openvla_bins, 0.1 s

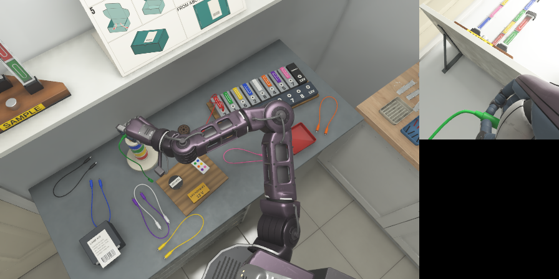R -245 -16 883, -65 2 76, -63 -57 -52, 1, tips 15 29 90, 15 47 92, 6 38 52, -8 36 47, -18 35 43. Base. Camera 1261, -2 -42 -91

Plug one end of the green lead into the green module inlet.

137 122 132 129 123 122 0 128 128 128 128 128 128 128 128 128 128 128 128 128 128 128 128 128 128
